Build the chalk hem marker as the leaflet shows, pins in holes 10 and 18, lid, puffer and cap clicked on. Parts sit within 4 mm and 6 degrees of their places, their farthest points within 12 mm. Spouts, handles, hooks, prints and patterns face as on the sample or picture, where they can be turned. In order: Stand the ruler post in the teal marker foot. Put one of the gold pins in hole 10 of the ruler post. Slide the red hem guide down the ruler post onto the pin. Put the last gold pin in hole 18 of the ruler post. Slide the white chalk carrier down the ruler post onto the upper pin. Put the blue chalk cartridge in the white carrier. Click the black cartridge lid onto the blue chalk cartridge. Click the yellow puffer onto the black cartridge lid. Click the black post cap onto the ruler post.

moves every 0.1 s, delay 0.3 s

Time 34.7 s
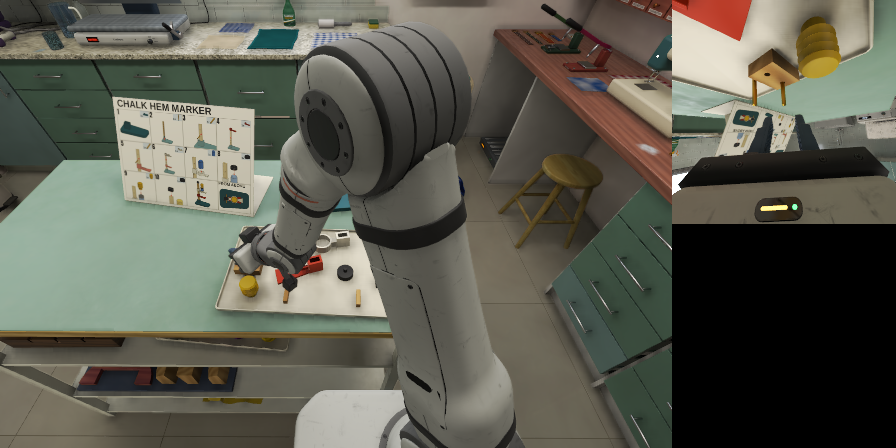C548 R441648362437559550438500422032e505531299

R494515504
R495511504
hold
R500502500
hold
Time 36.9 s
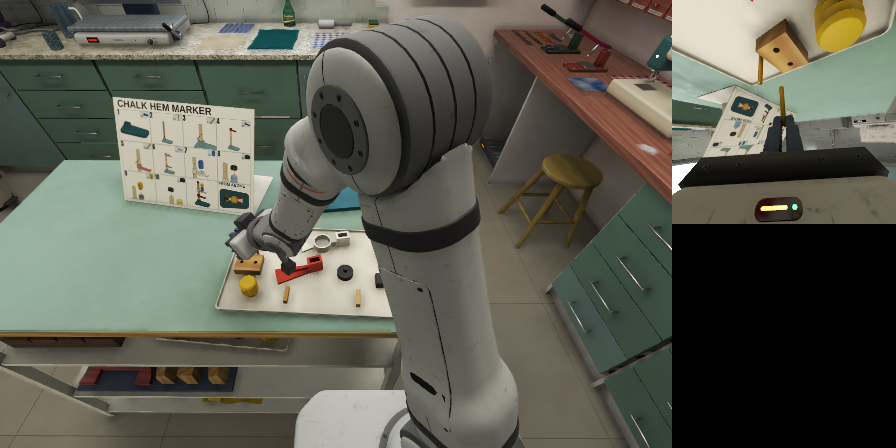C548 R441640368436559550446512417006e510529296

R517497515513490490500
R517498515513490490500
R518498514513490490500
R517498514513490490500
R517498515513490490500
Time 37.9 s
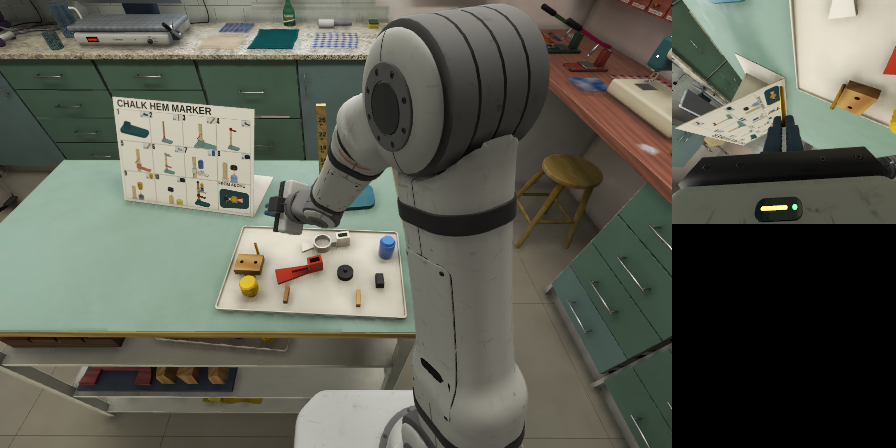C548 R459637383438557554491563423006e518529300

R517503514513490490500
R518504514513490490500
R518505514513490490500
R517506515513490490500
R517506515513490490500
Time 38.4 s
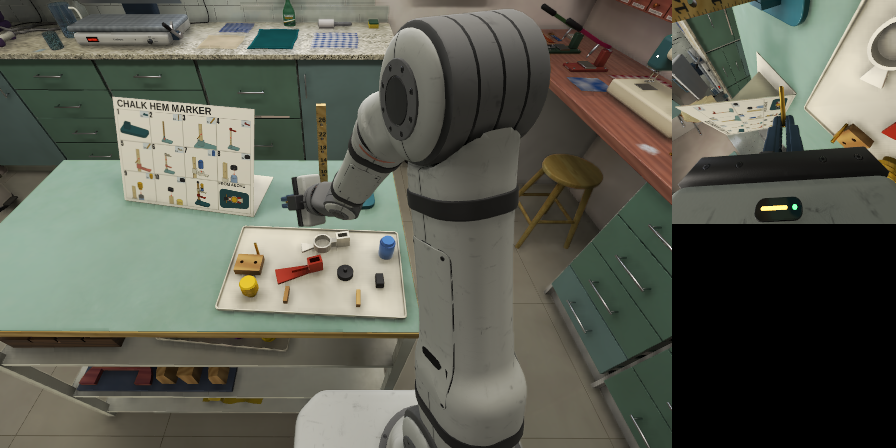C548 R468638391438556555518579441006e521531306

R517507514512490490500
R517507514512490490500
R518507514513490490500
R517507515513489490500
R517507515513489491500
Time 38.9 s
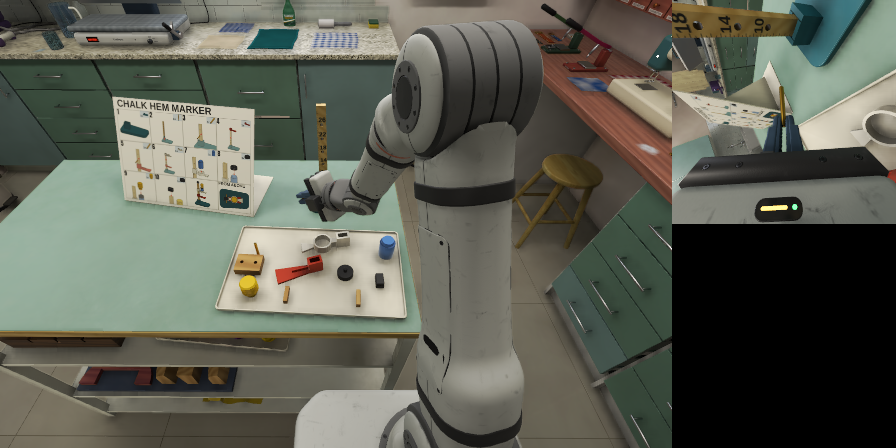C548 R477642399438555556542584465006e525534313

R517508514512490491500
R515506512511492492500
R512505510510493493500
R508503507507495495500
R505502504504497497500
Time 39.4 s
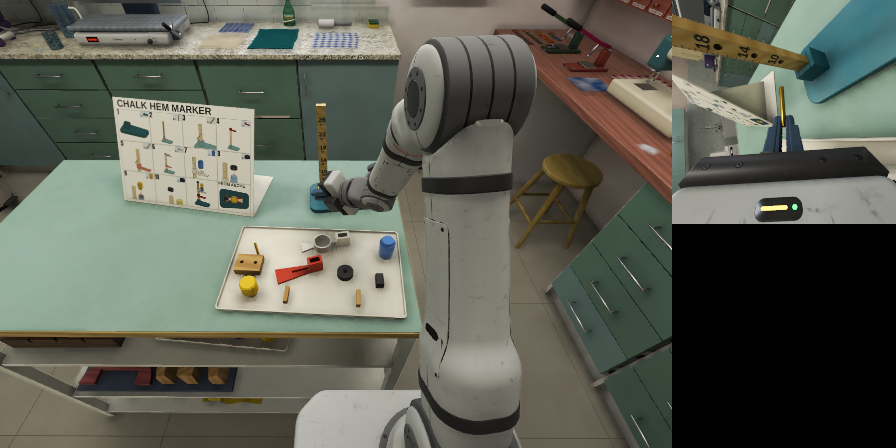C548 R486646406437553556560580493006e529538320

R502500502
R501500500
hold
hold
hold
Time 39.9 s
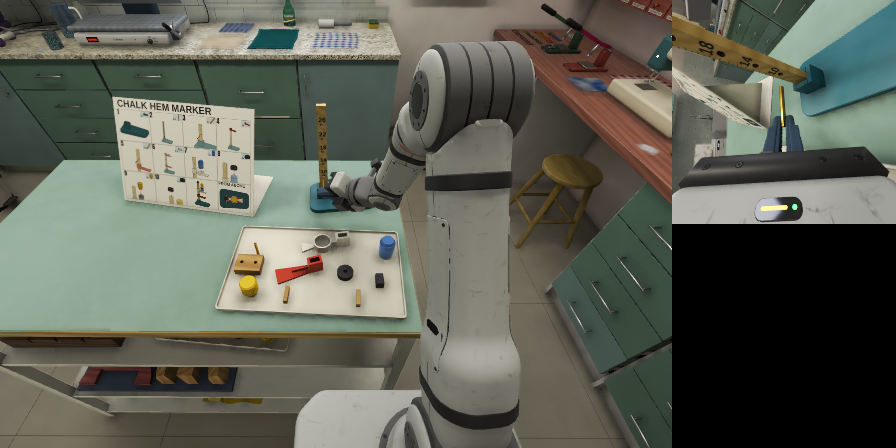C548 R489647408436552557564577502006e531540322

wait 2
R500499505
R499499510
R499500511
R499500509501499500500
R500500508
R500500508500500500500
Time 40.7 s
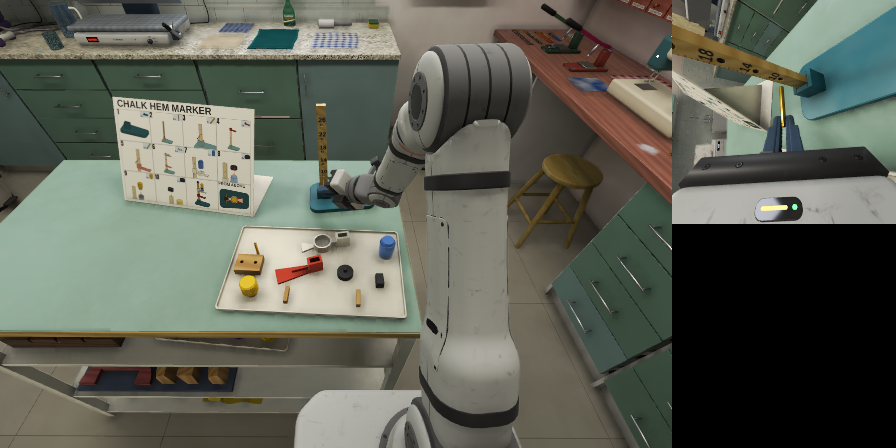C548 R488647411436552557564577501006e531541323

R500499508
R500499507
R500500504
hold
hold
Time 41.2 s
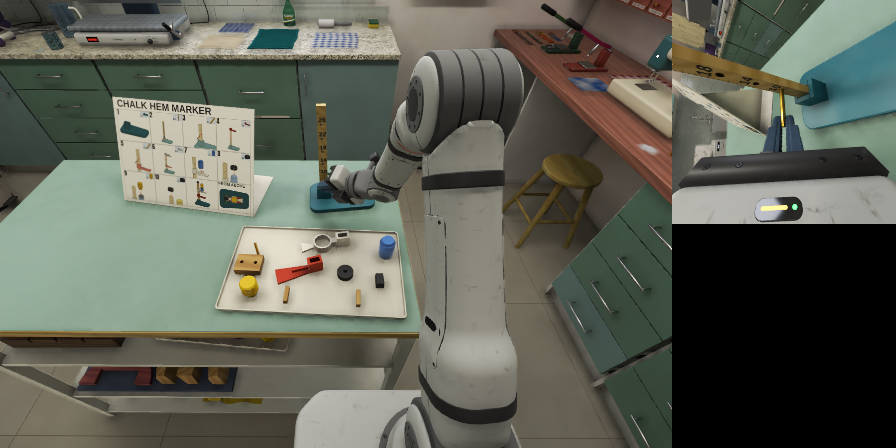C548 R488647416436552557564577502006e531543325

hold
R500500504
R500500509
R500500513
R500499513500501500500
R500499512
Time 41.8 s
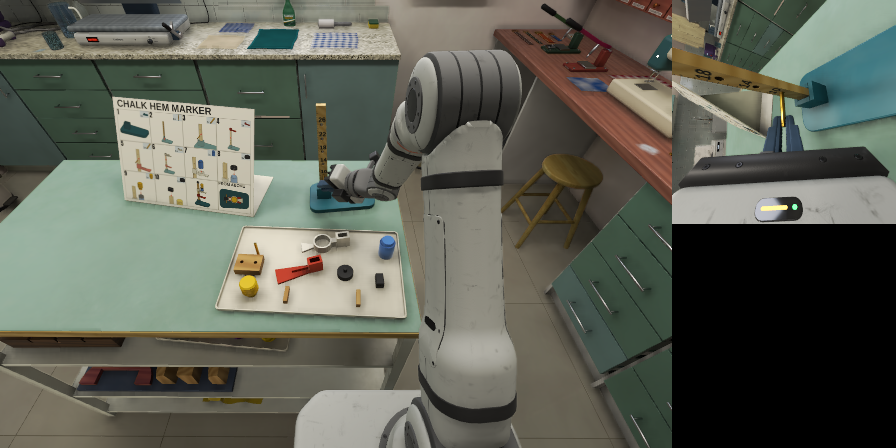C548 R488647417436552557564577502006e531544326

R500500509500500500516
R500500506500500500500
hold
hold
hold
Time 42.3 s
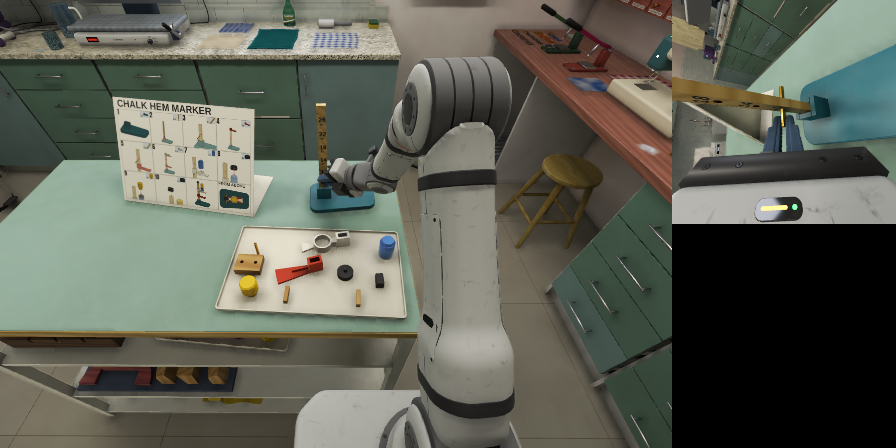C548 R488647423436552557564577502006e530546329

hold
hold
hold
R504497493
R507494486
R511491476499502499500
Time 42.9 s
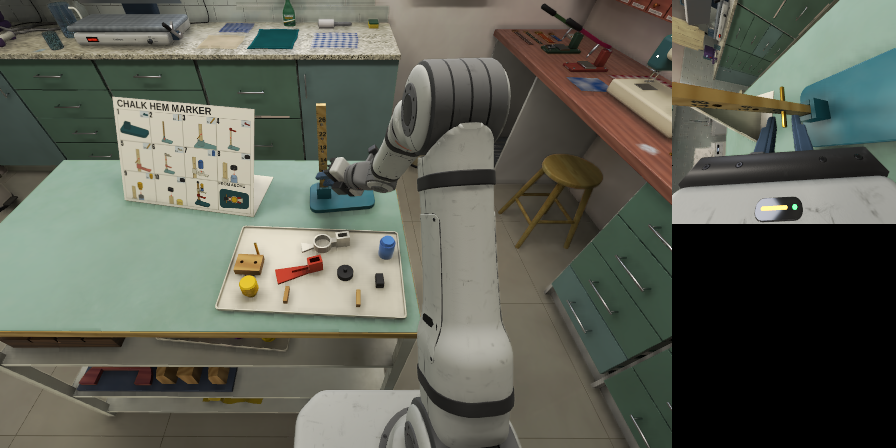C548 R488647423436552557564577502022e530546329

R512492470496504497500
R509496469493508495500
R503501472490511493500
R498505476489513491500
R496506479489514491500
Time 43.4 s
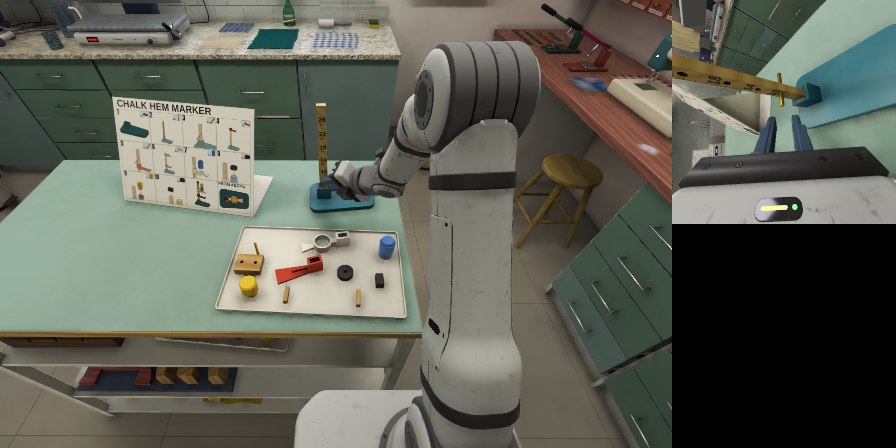C548 R493644411442557558567574494022e531538319

R496507480490515491500
R496507480491514490519
R495507480492512487500
R495507478493510485500
R495507477494509484500
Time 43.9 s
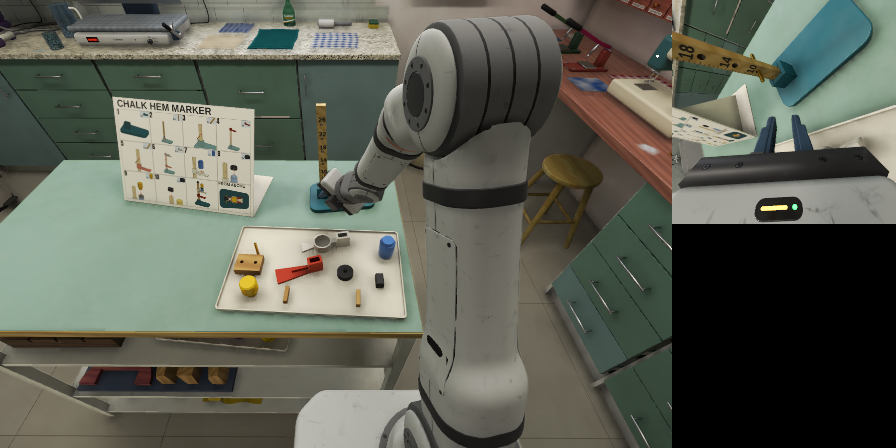C548 R492647400467575558572559464022e525531308

R496507477495509484500
R496506479495511486500
R496506479495514488500
R497506479496515488500
R497505479497516488500
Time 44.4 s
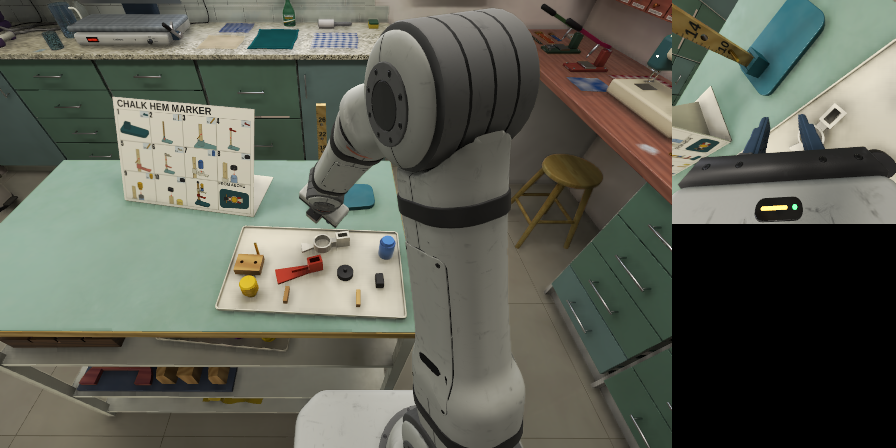C548 R489650388499586552576534445041e516530302

R496504480498516488500
R496503480498515488500
R497503480499515487500
R497503480499515487500
R496503480500515487500
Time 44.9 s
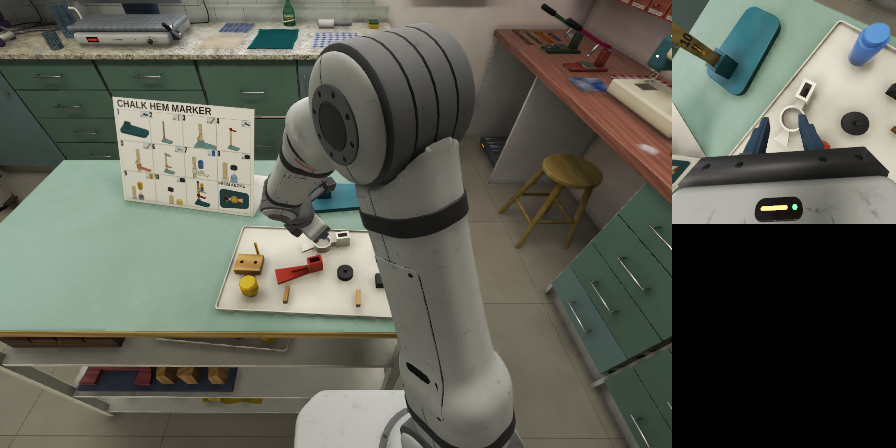C548 R487652377531585543562516424041e506533302

R496503481500514486500
R497502481501514486500
R497502482502513486500
R497501484502512488500
R497501487502510490500
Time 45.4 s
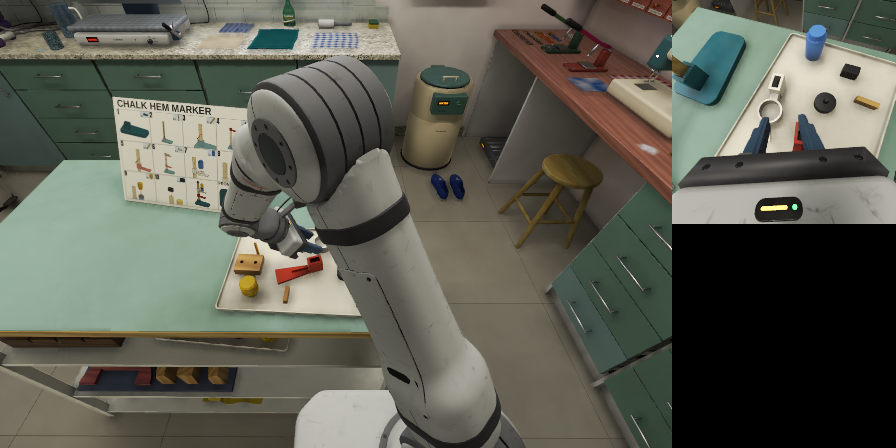C548 R485654367560574531542503409041e493540305

R499500491501507493500
R500500494501504495500
hold
hold
hold
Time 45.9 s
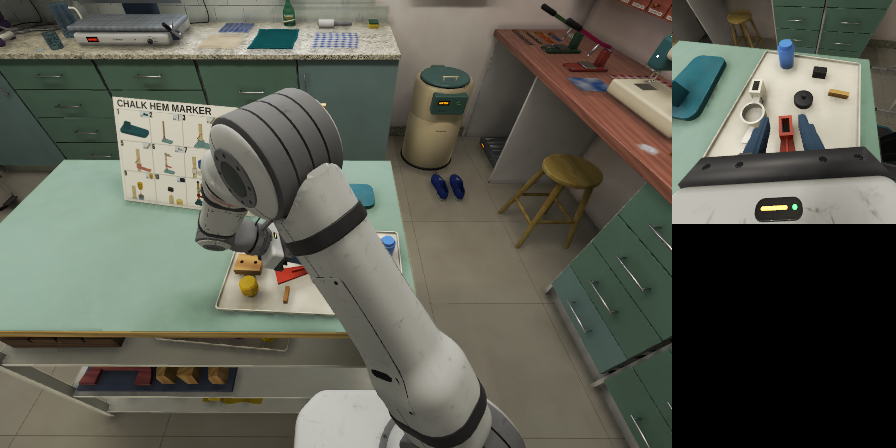C548 R484654361575562522528500404041e484547307

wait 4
R501505501
R503510502
R506515503
R507516503
R507516502
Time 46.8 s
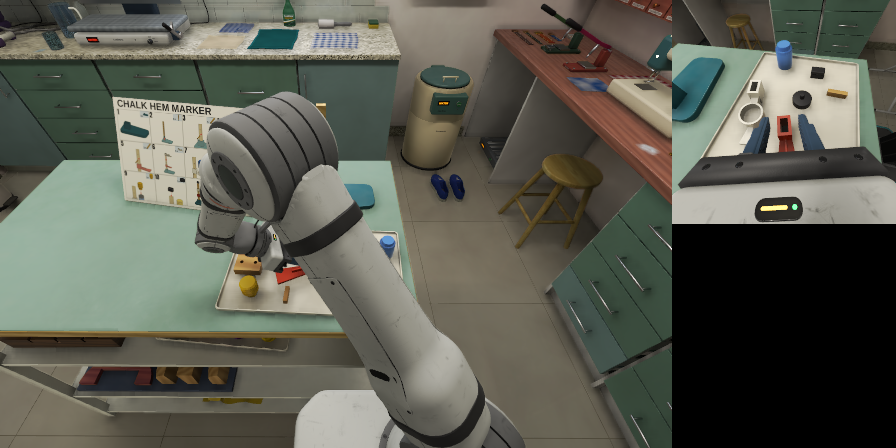C548 R484656361576561522528500404041e484548308

R505514501
R504511501
R503508501
R502505501
R501502500
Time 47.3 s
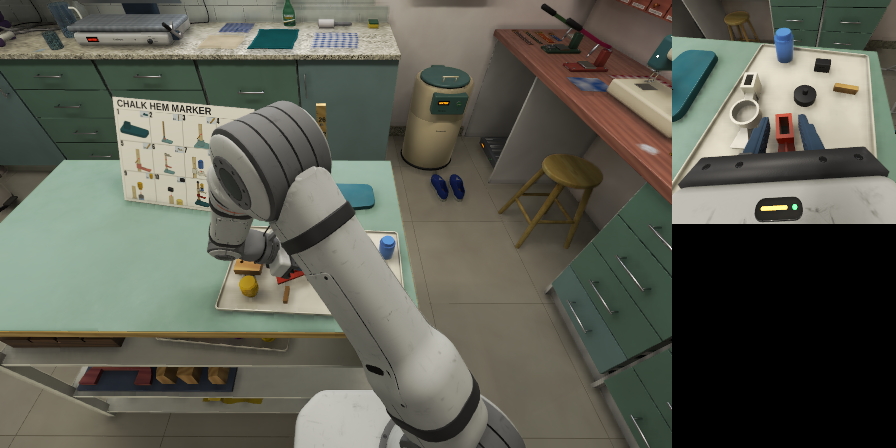C548 R487664362576561522528500404041e482552312

hold
R500499500499500500460
hold
R500500500
hold
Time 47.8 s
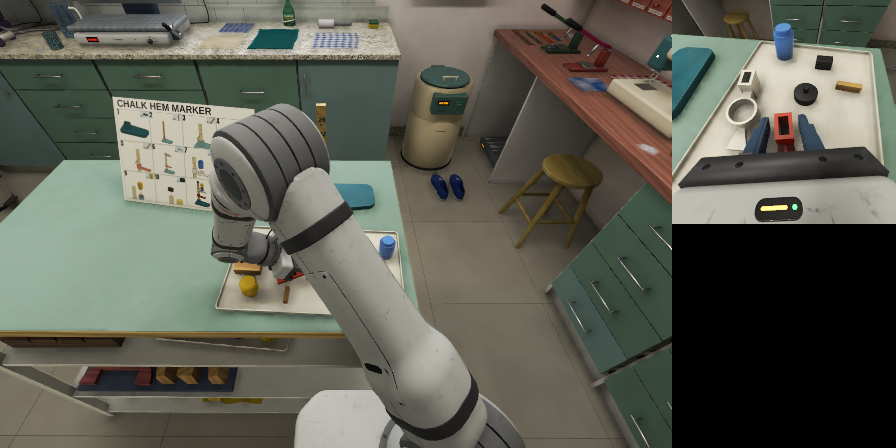C548 R488665362576561522528500404041e482552312

hold
hold
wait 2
R500492500
R500482500
R500467500502502501500
